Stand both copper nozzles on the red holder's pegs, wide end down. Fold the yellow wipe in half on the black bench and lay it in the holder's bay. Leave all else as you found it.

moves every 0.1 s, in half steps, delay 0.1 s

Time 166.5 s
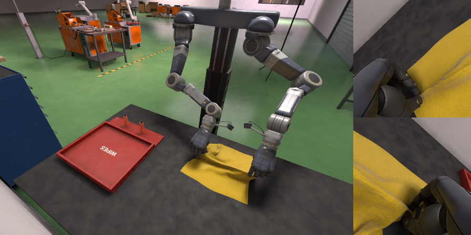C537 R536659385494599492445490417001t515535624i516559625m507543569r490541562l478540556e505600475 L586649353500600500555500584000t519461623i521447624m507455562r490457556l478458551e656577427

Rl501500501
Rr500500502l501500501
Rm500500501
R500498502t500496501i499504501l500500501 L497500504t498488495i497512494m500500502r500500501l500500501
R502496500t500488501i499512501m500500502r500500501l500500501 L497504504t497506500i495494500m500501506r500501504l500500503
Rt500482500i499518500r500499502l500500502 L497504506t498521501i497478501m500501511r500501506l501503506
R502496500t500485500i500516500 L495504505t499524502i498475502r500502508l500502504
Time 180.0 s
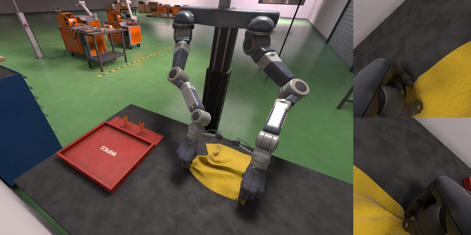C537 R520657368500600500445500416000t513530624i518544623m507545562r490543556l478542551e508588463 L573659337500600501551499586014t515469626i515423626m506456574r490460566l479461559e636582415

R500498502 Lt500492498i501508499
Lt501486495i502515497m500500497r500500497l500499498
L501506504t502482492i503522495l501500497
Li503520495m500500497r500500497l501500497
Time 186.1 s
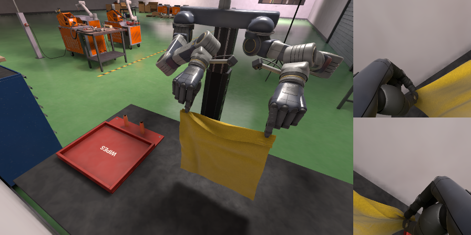C537 R512573361485595474452470417000t513530624i518544623m507545562r490543556l478542551e494567456 L567573335486596474548530582000t516451621i516438624m506455563r490457556l478458551e651550413

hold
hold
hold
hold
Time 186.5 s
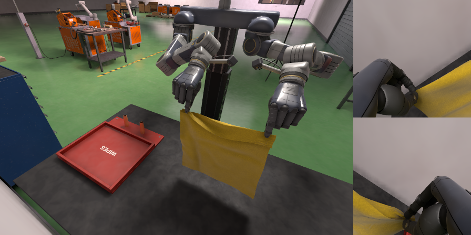C537 R512573361485595474452470417000t513530624i518544623m507545562r490543556l478542551e494567456 L567573335486596474548530582000t516451621i516438624m506455563r490457556l478458551e651550413

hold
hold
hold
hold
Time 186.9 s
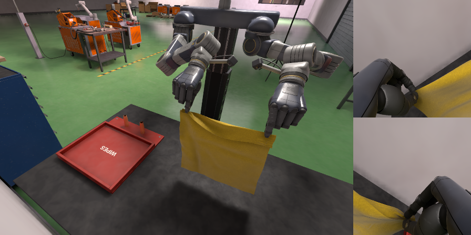C537 R512573361485595474452470417000t513530624i518544623m507545562r490543556l478542551e494567456 L567573335486596474548530582000t516451621i516438624m506455563r490457556l478458551e651550413

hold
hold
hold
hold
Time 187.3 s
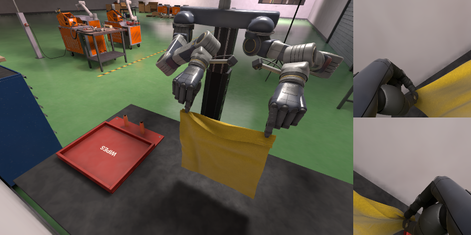C537 R512573361485595474452470417000t513530624i518544623m507545562r490543556l478542551e494567456 L567573335486596474548530582000t516451621i516438624m506455563r490457556l478458551e651550413

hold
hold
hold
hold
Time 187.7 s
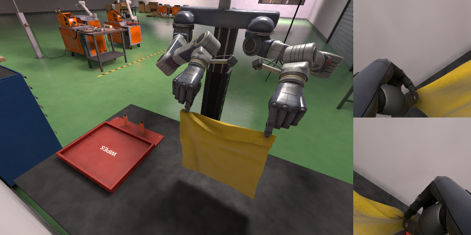C537 R512573361485595474452470417000t513530624i518544623m507545562r490543556l478542551e494567456 L567573335486596474548530582000t516451621i516438624m506455563r490457556l478458551e651550413

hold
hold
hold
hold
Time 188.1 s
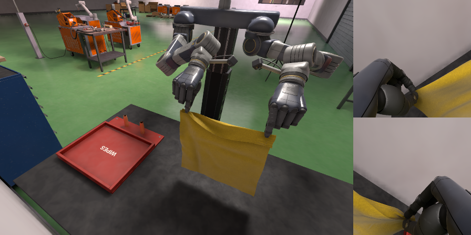C537 R512573361485595474452470417000t513530624i518544623m507545562r490543556l478542551e494567456 L567573335486596474548530582000t516451621i516438624m506455563r490457556l478458551e651550413

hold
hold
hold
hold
